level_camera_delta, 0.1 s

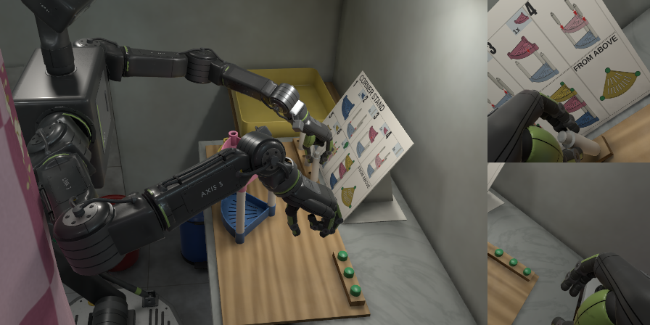R 144 664 702, 1 100 0, 99 -1 12, 35, tips 15 22 124, 23 72 125, 6 72 125, -10 40 66, -21 39 60. L 232 842 1186, 0 100 0, -99 0 -11, 15, tips 15 -32 125, 24 -62 126, 6 -62 126, -10 -40 59, -21 -40 54. Base. Camera 957, 1 59 81, 100 -2 0

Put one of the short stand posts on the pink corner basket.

R500500500500500500499t500500500i500500500m500500500r500500500l500500499 L493466490500500500485t501492498i499505499m500502499r500499499l500499499 B500500500
